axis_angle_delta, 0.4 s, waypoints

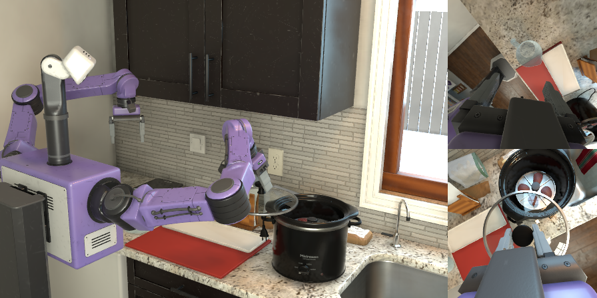R 519 -365 1219, 49 -11 -87, -23 -97 0, 42. L 481 201 1277, 0 0 -100, 77 -64 0, 94. Base. Camera -801 -1248 1780, 76 59 -27, 62 -79 1

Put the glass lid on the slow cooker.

right position: 8.2 -7.7 -1.6; rotation: -0.04 0.00 -1.00 5.7; gripper: 3.2
left position: 0.0 0.0 0.0
base: 0.0 0.0 0.0
